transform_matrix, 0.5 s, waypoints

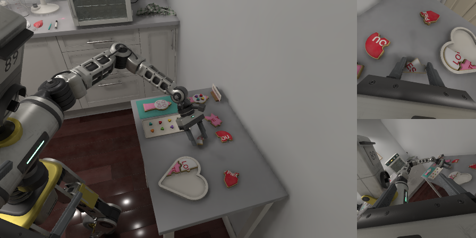R 279 -146 442, 2 98 -18, 92 -9 -39, 110. L 530 339 38, 50 -42 -75, -64 -77 0, 53. Base. Camera 521 -297 790, -9 70 -71, 99 16 3
right matrix: 0.403 0.915 0.016 0.279 0.162 -0.088 0.983 -0.146 0.901 -0.393 -0.184 0.442; gripper: 0.110
left matrix: 0.579 -0.641 0.504 0.530 -0.484 -0.767 -0.421 0.339 0.656 0.000 -0.754 0.038; gripper: 0.053
base: 0.000 0.000 0.000

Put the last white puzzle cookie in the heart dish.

right matrix: 0.402 0.915 0.016 0.279 0.162 -0.088 0.983 -0.147 0.901 -0.393 -0.184 0.442
left matrix: 0.712 -0.333 0.619 0.521 -0.254 -0.943 -0.215 0.294 0.655 -0.004 -0.756 0.067; gripper: 0.050
base: -0.001 0.000 0.000
